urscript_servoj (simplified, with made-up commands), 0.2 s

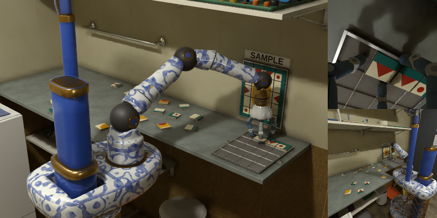R joints 0 54 -45 72 38 65 40, 594 -246 23, 5 -5 -100, 8 -100 5, 65, tips 0 -40 146, 35 21 146, -35 20 146. Torso joints 513. Base. Camera -816 -1154 838, 63 67 -39, 73 -68 1
servoj([-0.0039, 0.9496, -0.7910, 1.2487, 0.6681, 1.1378, 0.6902])
rq_move(139)
set_thumb([0.000, -0.040, 0.146])
set_index([0.035, 0.021, 0.146])
set_middle([-0.035, 0.020, 0.146])
set_torso([0.513])
set_base([0.000, 0.000, 0.0000])

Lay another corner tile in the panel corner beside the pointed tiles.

servoj([-0.0063, 0.9399, -0.7948, 1.2447, 0.6617, 1.1498, 0.6950])
rq_move(134)
set_thumb([0.000, -0.042, 0.146])
set_index([0.036, 0.021, 0.146])
set_middle([-0.036, 0.020, 0.146])
